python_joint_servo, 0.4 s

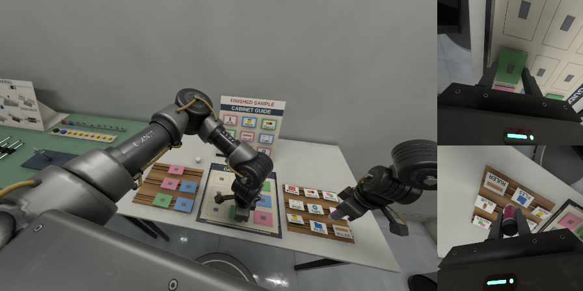R joints 104 50 -121 126 -68 -4 118, 411 -330 103, 0 0 -100, -71 70 0, 25. L joints 88 -6 -114 111 -68 -11 121, 351 -1 24, 0 0 -100, 100 10 0, 51. Torso joints 747. Base. Head 16 47. Camera 127 22 638, 66 19 -73, 28 -96 0
right.servo_j([1.821, 0.864, -2.118, 2.202, -1.187, -0.070, 2.058])
right.gripper.move(0.025)
left.servo_j([1.529, -0.103, -1.997, 1.936, -1.188, -0.183, 2.110])
left.gripper.move(0.051)
torso.move(0.747)
base.move(0.000, 0.000, 0.000)
head.move(0.281, 0.819)

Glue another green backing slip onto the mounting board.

right.gripper.move(0.000)
left.servo_j([1.509, -0.105, -2.011, 1.920, -1.181, -0.200, 2.097])
left.gripper.move(0.063)
